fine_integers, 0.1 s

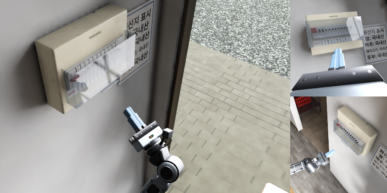R 837 -231 1445, 88 -17 45, -19 -98 0, 0. Camera 428 329 2133, 40 -63 -66, -82 -57 6
83719,-23061,144535,15668,-1478,25277,0

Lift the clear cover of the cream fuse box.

87100,-23807,145077,15851,-1510,25054,0
